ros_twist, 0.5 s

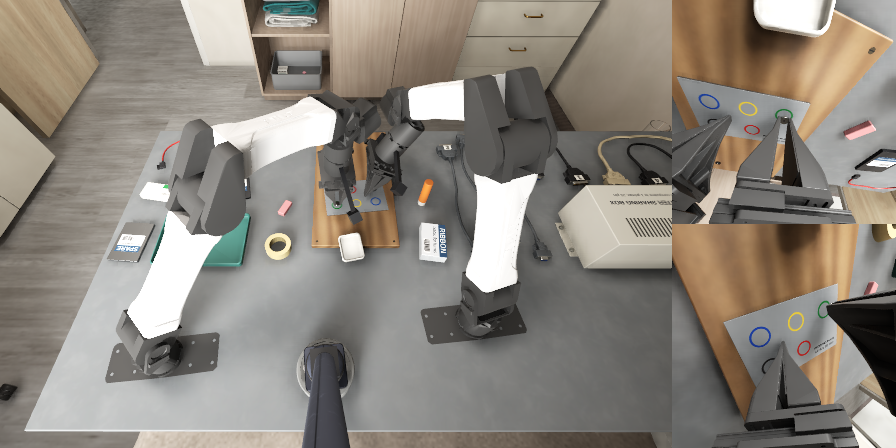R 389 -139 26, -1 50 -87, 0 87 50, 0. L 360 -62 39, 24 1 -97, -2 100 1, 11. Camera -90 -8 632, 54 -6 -84, -11 -99 0

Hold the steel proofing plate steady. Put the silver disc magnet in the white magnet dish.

right_twist: {linear: {x: 0.000, y: 0.000, z: 0.000}, angular: {x: 0.00, y: 0.00, z: 0.00}}
right_gripper: {position: 0.000}
left_twist: {linear: {x: -0.205, y: -0.041, z: 0.071}, angular: {x: -0.14, y: -0.45, z: -0.03}}
left_gripper: {position: 0.000}
